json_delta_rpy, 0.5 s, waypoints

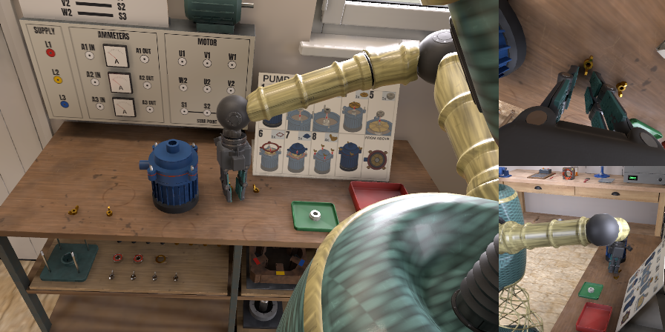R 664 -35 23, -14 1 -99, -9 -100 0, 24. Base. Camera -17 257 693, 71 -35 -62, -38 -92 7

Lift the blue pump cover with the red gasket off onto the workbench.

{"arm": {"position": {"x": -0.5, "y": 0.4, "z": 12.8}, "rotation": {"roll": 0.0, "pitch": 0.1, "yaw": 0.5}, "grip": 0.23}}
